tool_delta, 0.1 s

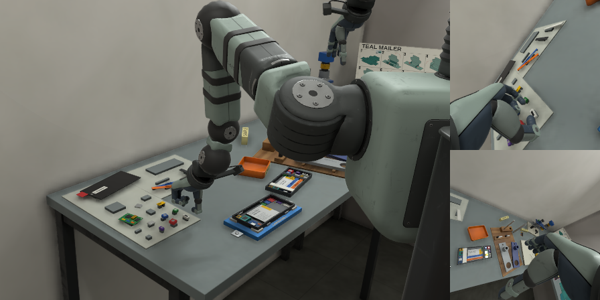R 290 215 1161, 0 100 0, -9 0 100, 81, tips 13 -10 103, 18 89 104, 3 90 105, -11 90 102. L -62 585 1015, 0 100 1, 72 0 -70, 15, tips 14 -20 90, 14 -59 91, 5 -37 63, -8 -34 56. Base. Camera 618, 2 38 92, 100 -5 0

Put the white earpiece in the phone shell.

R500500500 L496497512500499495499t500500500i500500500m500500499r500500499 B500500500
